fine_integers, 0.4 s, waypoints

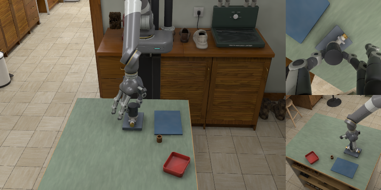R 601 -20 103, 0 -1 -100, 67 -74 0, 44, tips 0 -34 175, 30 99 175, 0 33 178, -30 95 176. Camera 1872 132 996, -84 -7 -54, -6 100 -2
60105,-2024,10327,29288,11220,-24,4391,0,-3440,17538,3034,9906,17494,0,3281,17764,-3034,9508,17579

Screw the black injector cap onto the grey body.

60055,-1876,10201,31237,-2838,-25,2926,0,-1202,16858,3034,9871,17512,0,-158,16426,-3034,9490,17572
